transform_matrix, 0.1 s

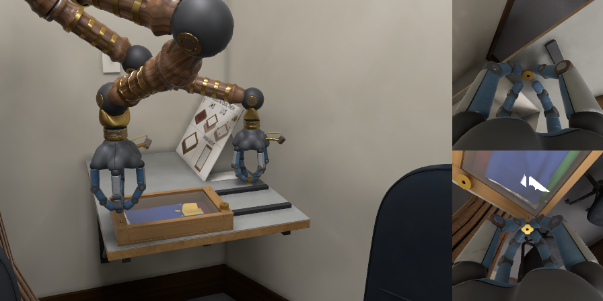R 302 -163 106, 0 0 -100, -22 -98 0, 20, tips 0 -20 178, 19 0 177, 0 20 178, -20 0 178. L 812 122 28, -1 0 -100, 18 -98 0, 38, tips 0 29 179, 29 0 179, 0 -28 179, -28 0 179. Base. Camera 154 -1293 587, 35 89 -29, 93 -37 1
right matrix: 0.976 -0.219 -0.002 0.302 -0.219 -0.976 0.002 -0.163 -0.002 -0.001 -1.000 0.106; gripper: 0.020; thumb: 0.000 -0.020 0.178; index: 0.019 0.000 0.177; middle: 0.000 0.020 0.178; ring: -0.020 0.000 0.178
left matrix: 0.984 0.180 -0.005 0.812 0.180 -0.984 -0.004 0.122 -0.006 0.003 -1.000 0.028; gripper: 0.038; thumb: 0.000 0.029 0.179; index: 0.029 0.000 0.179; middle: 0.000 -0.028 0.179; ring: -0.028 0.000 0.179
base: 0.000 0.000 0.000

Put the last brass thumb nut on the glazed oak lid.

right matrix: 0.976 -0.219 -0.002 0.302 -0.219 -0.976 0.002 -0.163 -0.003 -0.002 -1.000 0.106; gripper: 0.005; thumb: 0.000 -0.001 0.166; index: -0.008 0.001 0.159; middle: -0.001 -0.009 0.159; ring: 0.010 -0.001 0.158
left matrix: 0.984 0.179 -0.002 0.812 0.179 -0.984 -0.002 0.121 -0.002 0.002 -1.000 0.020; index: 0.028 0.000 0.179; middle: 0.000 -0.029 0.179
